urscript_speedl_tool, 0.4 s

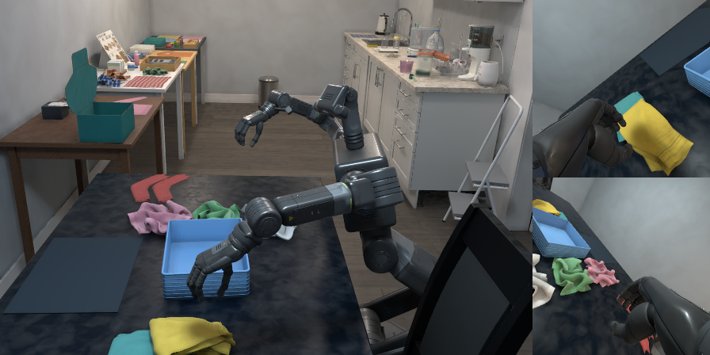R -58 648 1990, -25 95 -18, -78 -31 -54, 31, tips 15 24 124, 21 70 125, 4 70 125, -13 71 122, -28 72 109. L -113 703 1044, -7 100 -5, 98 7 17, 31, tips 15 -24 124, 21 -70 125, 4 -70 125, -13 -70 122, -28 -72 110. Base. Camera 1632, 1 37 93, 100 -2 0

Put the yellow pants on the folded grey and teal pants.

speedl(in_tool([0.000, 0.000, 0.000, 0.00, 0.00, 0.00]), a=5) # right
rq_move(172) # right
set_thumb([0.000, 0.000, 0.000]) # right
set_index([0.000, 0.000, 0.000]) # right
set_middle([0.000, 0.000, 0.000]) # right
set_ring([0.000, 0.000, 0.000]) # right
set_little([0.000, 0.000, 0.000]) # right
speedl(in_tool([-0.024, -0.077, 0.057, -0.13, -0.17, -0.15]), a=5) # left
rq_move(176) # left
set_thumb([0.000, 0.000, 0.000]) # left
set_index([0.000, 0.000, 0.000]) # left
set_middle([0.000, 0.002, 0.000]) # left
set_ring([0.000, 0.000, 0.000]) # left
set_little([0.000, 0.000, 0.000]) # left
set_base([0.000, 0.000, 0.000])
